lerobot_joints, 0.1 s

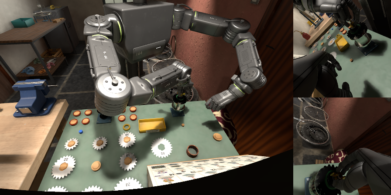R joints 75 23 -99 119 76 -48 -9, 303 76 951, 0 0 -100, -26 97 0, 16, tips 12 22 105, 20 50 105, 6 52 105, -8 36 47, -18 35 43. L joints 82 41 -104 87 124 -64 -88, 468 132 929, 0 0 -100, 50 87 0, 19, tips 14 -18 91, 14 -61 92, 5 -36 62, -9 -33 55, -18 -33 50. Torso joints 789. Base. Camera 637 -395 1404, -60 44 -66, 59 80 0
{"right_j1.pos": 74.7, "right_j2.pos": 23.1, "right_j3.pos": -98.8, "right_j4.pos": 119.4, "right_j5.pos": 75.7, "right_j6.pos": -47.8, "right_j7.pos": -9.2, "right_grip.pos": 20, "right_thumb_x.pos": 12.3, "right_thumb_y.pos": 22.1, "right_thumb_z.pos": 104.7, "right_index_x.pos": 19.7, "right_index_y.pos": 49.7, "right_index_z.pos": 105.1, "right_middle_x.pos": 5.5, "right_middle_y.pos": 52.1, "right_middle_z.pos": 105.1, "right_ring_x.pos": -8.1, "right_ring_y.pos": 36.3, "right_ring_z.pos": 46.7, "right_little_x.pos": -18.4, "right_little_y.pos": 35.3, "right_little_z.pos": 43.1, "left_j1.pos": 82.0, "left_j2.pos": 41.0, "left_j3.pos": -104.0, "left_j4.pos": 86.6, "left_j5.pos": 124.3, "left_j6.pos": -64.1, "left_j7.pos": -88.4, "left_grip.pos": 23, "left_thumb_x.pos": 13.5, "left_thumb_y.pos": -17.5, "left_thumb_z.pos": 90.5, "left_index_x.pos": 13.9, "left_index_y.pos": -61.2, "left_index_z.pos": 92.0, "left_middle_x.pos": 5.1, "left_middle_y.pos": -36.4, "left_middle_z.pos": 61.9, "left_ring_x.pos": -8.6, "left_ring_y.pos": -33.5, "left_ring_z.pos": 55.4, "left_little_x.pos": -17.9, "left_little_y.pos": -33.3, "left_little_z.pos": 49.6, "t1.pos": 788.9, "forward.pos": 0.0, "left.pos": 0.0, "turn_left.pos": 0.0}

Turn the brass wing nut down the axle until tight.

{"right_j1.pos": 74.7, "right_j2.pos": 23.1, "right_j3.pos": -98.8, "right_j4.pos": 119.3, "right_j5.pos": 75.8, "right_j6.pos": -47.8, "right_j7.pos": -9.3, "right_grip.pos": 31, "right_thumb_x.pos": 12.3, "right_thumb_y.pos": 20.0, "right_thumb_z.pos": 104.7, "right_index_x.pos": 19.7, "right_index_y.pos": 56.2, "right_index_z.pos": 105.1, "right_middle_x.pos": 5.5, "right_middle_y.pos": 57.1, "right_middle_z.pos": 105.0, "right_ring_x.pos": -8.1, "right_ring_y.pos": 34.7, "right_ring_z.pos": 49.8, "right_little_x.pos": -18.5, "right_little_y.pos": 34.2, "right_little_z.pos": 44.7, "left_j1.pos": 82.1, "left_j2.pos": 41.0, "left_j3.pos": -104.0, "left_j4.pos": 86.6, "left_j5.pos": 124.3, "left_j6.pos": -64.1, "left_j7.pos": -88.4, "left_grip.pos": 23, "left_thumb_x.pos": 13.6, "left_thumb_y.pos": -17.4, "left_thumb_z.pos": 90.5, "left_index_x.pos": 13.9, "left_index_y.pos": -60.7, "left_index_z.pos": 91.9, "left_middle_x.pos": 5.1, "left_middle_y.pos": -36.3, "left_middle_z.pos": 61.7, "left_ring_x.pos": -8.6, "left_ring_y.pos": -33.7, "left_ring_z.pos": 55.1, "left_little_x.pos": -18.2, "left_little_y.pos": -33.8, "left_little_z.pos": 49.0, "t1.pos": 788.9, "forward.pos": 0.1, "left.pos": 0.0, "turn_left.pos": 0.0}
